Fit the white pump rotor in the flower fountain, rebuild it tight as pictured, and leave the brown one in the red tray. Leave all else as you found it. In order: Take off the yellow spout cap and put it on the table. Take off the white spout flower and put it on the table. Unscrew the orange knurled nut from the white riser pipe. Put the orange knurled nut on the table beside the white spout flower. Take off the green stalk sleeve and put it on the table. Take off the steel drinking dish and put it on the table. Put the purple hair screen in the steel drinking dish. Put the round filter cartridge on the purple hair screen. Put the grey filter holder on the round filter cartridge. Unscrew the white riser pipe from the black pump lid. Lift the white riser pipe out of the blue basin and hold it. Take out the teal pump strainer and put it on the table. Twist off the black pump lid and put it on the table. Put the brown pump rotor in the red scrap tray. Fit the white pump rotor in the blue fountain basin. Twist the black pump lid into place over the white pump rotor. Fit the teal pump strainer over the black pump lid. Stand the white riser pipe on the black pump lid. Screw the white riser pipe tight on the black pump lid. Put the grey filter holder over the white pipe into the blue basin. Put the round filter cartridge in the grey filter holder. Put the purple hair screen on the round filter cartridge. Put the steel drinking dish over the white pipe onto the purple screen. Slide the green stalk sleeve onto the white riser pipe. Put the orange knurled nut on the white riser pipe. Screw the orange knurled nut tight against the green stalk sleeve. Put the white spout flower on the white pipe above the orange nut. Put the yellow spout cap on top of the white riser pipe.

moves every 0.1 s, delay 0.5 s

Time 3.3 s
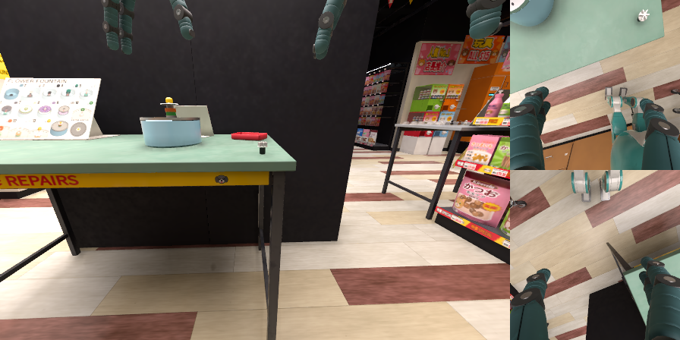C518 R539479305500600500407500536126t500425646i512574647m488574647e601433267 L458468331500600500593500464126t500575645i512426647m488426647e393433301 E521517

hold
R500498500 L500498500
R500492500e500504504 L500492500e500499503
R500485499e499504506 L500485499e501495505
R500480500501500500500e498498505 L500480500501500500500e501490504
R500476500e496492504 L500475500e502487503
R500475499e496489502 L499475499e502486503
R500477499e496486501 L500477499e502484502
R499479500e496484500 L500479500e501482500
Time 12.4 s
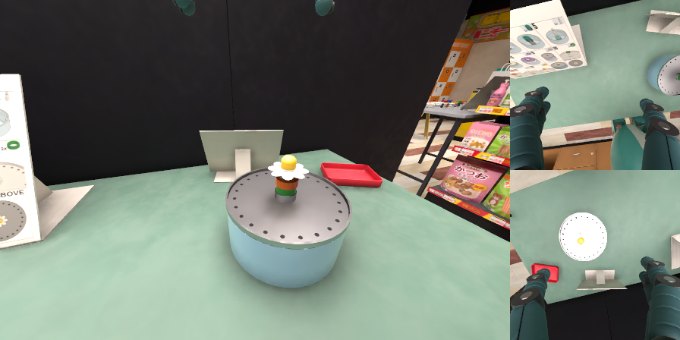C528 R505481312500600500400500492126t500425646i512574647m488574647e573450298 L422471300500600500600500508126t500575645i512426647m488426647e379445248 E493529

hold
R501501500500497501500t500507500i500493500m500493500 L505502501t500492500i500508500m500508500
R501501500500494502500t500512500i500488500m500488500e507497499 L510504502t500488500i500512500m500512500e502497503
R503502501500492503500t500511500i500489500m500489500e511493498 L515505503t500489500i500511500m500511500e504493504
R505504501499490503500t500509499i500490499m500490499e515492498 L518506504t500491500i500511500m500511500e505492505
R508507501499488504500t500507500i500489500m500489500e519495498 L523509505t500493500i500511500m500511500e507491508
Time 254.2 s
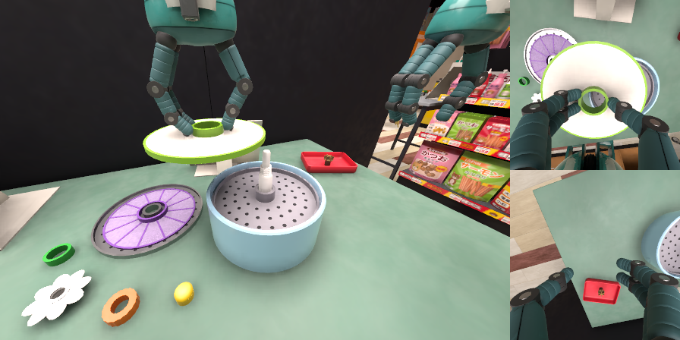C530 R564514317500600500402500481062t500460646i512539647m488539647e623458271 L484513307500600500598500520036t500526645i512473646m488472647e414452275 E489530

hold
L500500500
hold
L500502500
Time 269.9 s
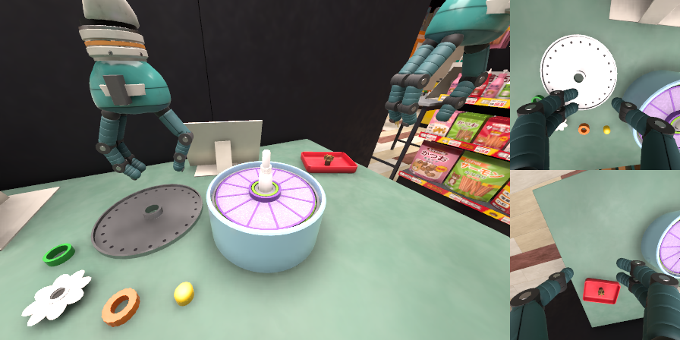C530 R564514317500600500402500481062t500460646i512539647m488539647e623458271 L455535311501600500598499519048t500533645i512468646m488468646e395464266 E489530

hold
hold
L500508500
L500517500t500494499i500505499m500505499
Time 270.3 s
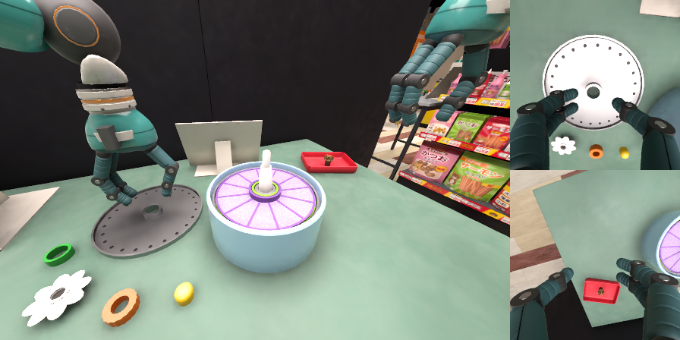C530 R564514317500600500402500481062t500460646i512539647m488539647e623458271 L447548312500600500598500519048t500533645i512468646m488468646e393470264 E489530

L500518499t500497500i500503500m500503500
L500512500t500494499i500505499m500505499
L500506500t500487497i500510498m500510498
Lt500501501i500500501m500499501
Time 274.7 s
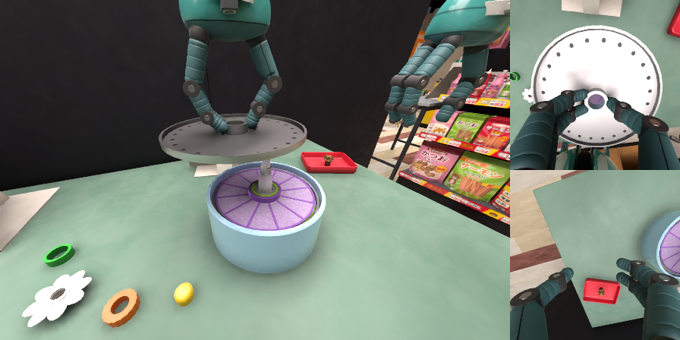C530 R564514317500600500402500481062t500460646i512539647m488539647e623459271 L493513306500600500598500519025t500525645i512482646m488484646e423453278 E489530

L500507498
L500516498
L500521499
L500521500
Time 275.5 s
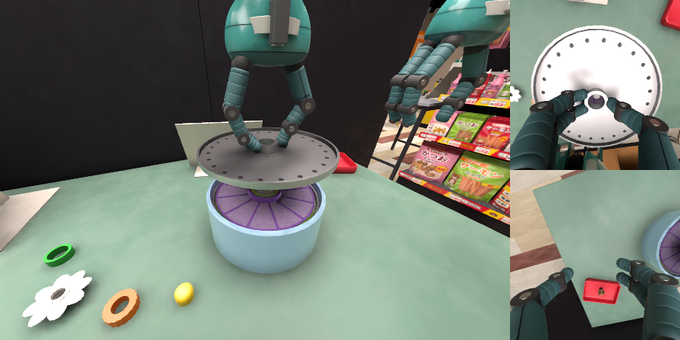C530 R564514317500600500402500481062t500460646i512539647m488539647e623459271 L501520304500600500598500519025t500525645i512482646m488484646e430457280 E489530

L500512499
L500509499
hold
hold
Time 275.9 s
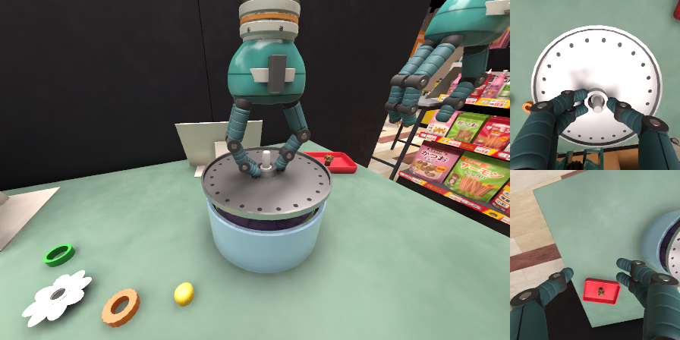C530 R564514317500600500402500481062t500460646i512539647m488539647e623459271 L501530304500600500598500519024t500525645i512482646m488484646e431462280 E489530

hold
L500501500t500485495i500513495m500510496
Lt500495499i500504499m500503499
Lt500501500i500499500m500499500
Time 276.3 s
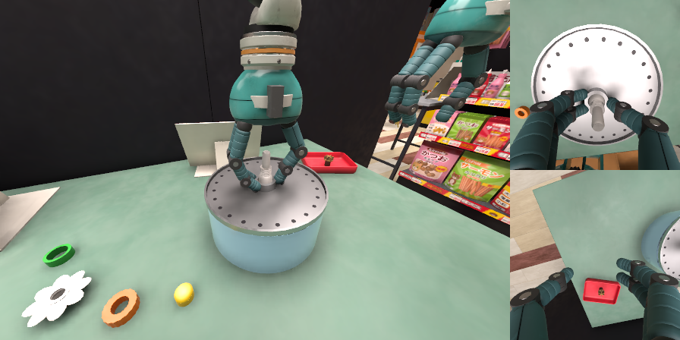C530 R564514317500600500402500481062t500460646i512539647m488539647e623459271 L501535304500600500598500519024t500525645i512482646m488484646e431465280 E489530

Lt500502500i500498500m500498500
Lt500503500i500497500m500497500
Lt500504500i500496500m500496500
Lt500505500i500491500m500489500
Lt500502500i500490500m500487500
Lt500499500i500491500m500488500
Li500493501m500491501
L500498500
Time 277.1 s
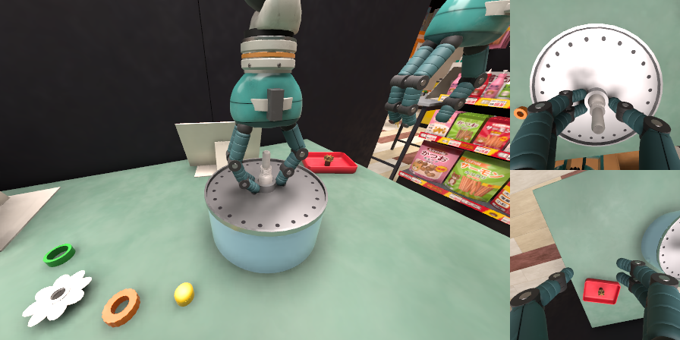C530 R564514317500600500402500481062t500460646i512539647m488539647e623459271 L501536304500600500598500519030t500528645i512480646m488482646e431466280 E489530

L500490500
L500479500i500502500m500503500
L500471500i500504500m500505500
L499467500t500502501i500502500m500503500
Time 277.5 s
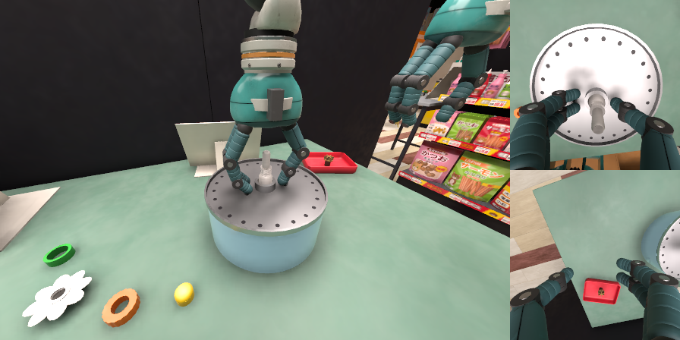C530 R564514317500600500402500481062t500460646i512539647m488539647e623459271 L501536304500600500598500519043t500530645i512470646m488470646e431466280 E489530

L495466499
L487471497
L471486494
L455502491e457496489
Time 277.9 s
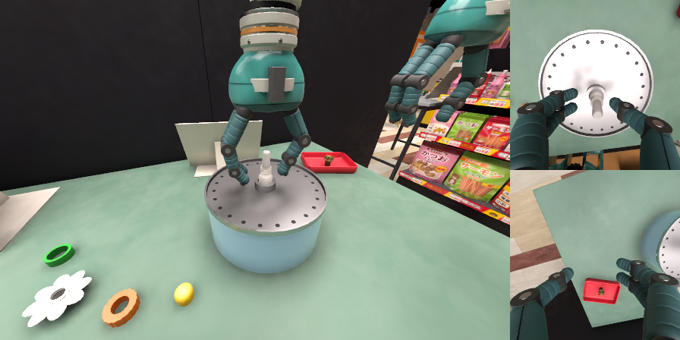C530 R564514317500600500402500481062t500460646i512539647m488539647e623459271 L501529304500600500598500519045t500529645i512468647m488467647e431463280 E489530

L449511490
L449515489
L450518490500500500500
L450520490
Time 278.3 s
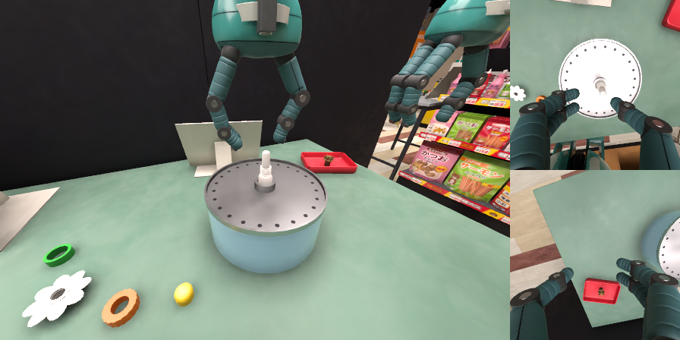C530 R564514317500600500402500481062t500460646i512539647m488539647e623459271 L497516303500600500598500519045t500531646i512470647m488470647e427455279 E489530

L451520490
L450521490
L451523490
L452523490e469504469
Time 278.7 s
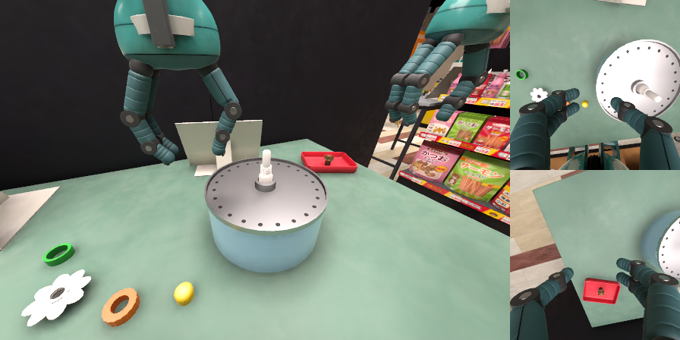C530 R564513317500600500402500481062t500460646i512539647m488539647e623458271 L475521299500600500598500519045t500531646i512470647m488470647e407455273 E489530

L453524490e473502469
L454525490
L458526492
L463525493
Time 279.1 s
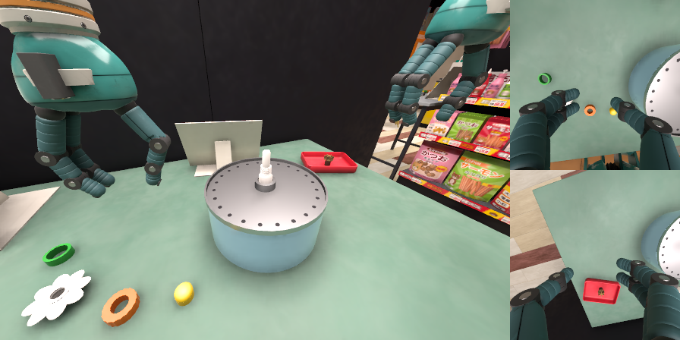C530 R564514317500600500402500481062t500460646i512539647m488539647e623458271 L453530294501600500598499520045t500531646i512470647m488470647e389459261 E489530

L475522495
L488517498
L496509499
L499503500
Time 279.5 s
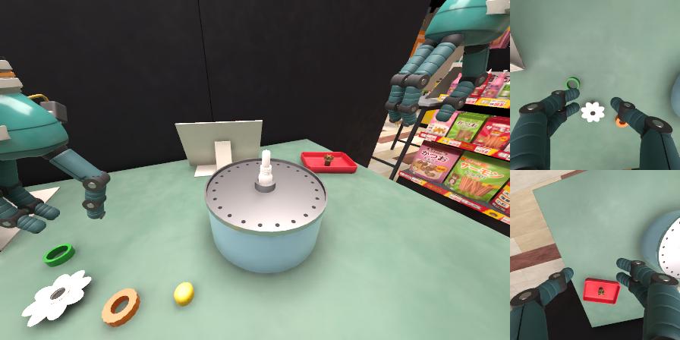C530 R564514317500600500402500481062t500460646i512539647m488539647e623458271 L432541290501600500598499520045t500531646i512470647m488470647e376461247 E489530

hold
hold
L500509501500500501500t500499500i500501500m500501500
L501517501t500495499i500503499m500503499
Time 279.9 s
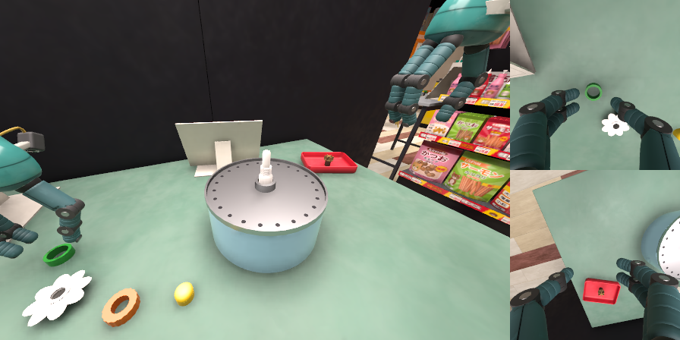C530 R565514317500600500402500481062t500460646i512539647m488539647e623459271 L423550288501600500598499520045t500531646i512470647m488470647e372465240 E489530

L501517500t500497500i500503500m500503500
L500513500t500495499i500504499m500504499
Lt500500501i500501500m500501500
L500502500t500501500
Lt500496500i500503500m500503500
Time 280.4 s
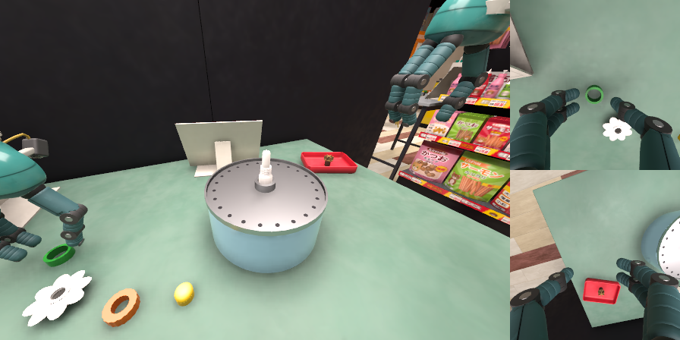C530 R564514317500600500402500481062t500460646i512539647m488539647e623459271 L423553288500600500598500520044t500531646i512470647m488470647e372466240 E489530

Lt500495500i500504500m500504500
hold
Lt500495500i500504500m500504500
Lt500495500i500504500m500504500
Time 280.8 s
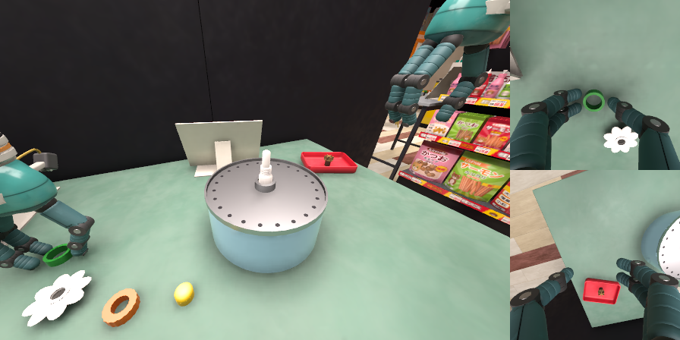C530 R564514317500600500402500481062t500460646i512539647m488539647e623459271 L423558288500600500598500520037t500527646i512473646m488473646e373469241 E489530

Lt500495500i500504501m500504501
Lt500499500i500501500m500504500
Lt500498499m500501500
Lt500494498i500503499m500503499
Lt500490496i500507498m500505498
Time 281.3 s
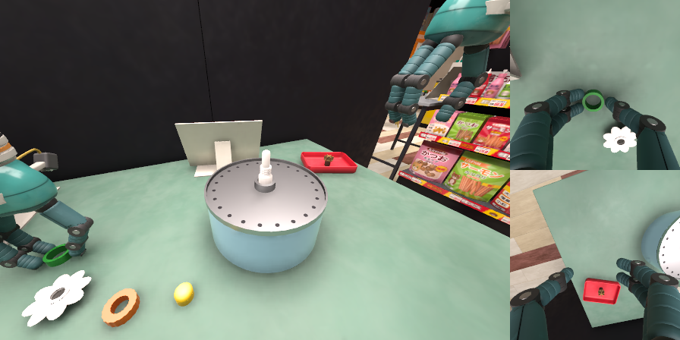C530 R564514317500600500402500481062t500460646i512539647m488539647e623459271 L423558289500600500598500520029t500523646i512477646m488477646e373469241 E489530

Lt500488496i500508498m500507498
hold
Li500508498m500508498
hold
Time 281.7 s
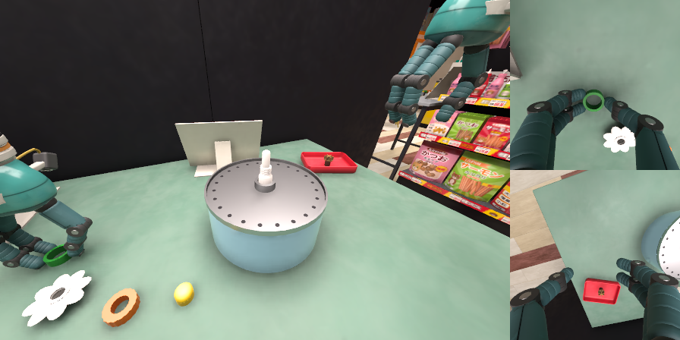C530 R564514317500600500402500481062t500460646i512539647m488539647e623459271 L423557288500600500598500520025t500521646i512479647m488479647e373469241 E489530

hold
L503491501
L507482502
L518475505
L529472506e511489518
L536471508e516489524
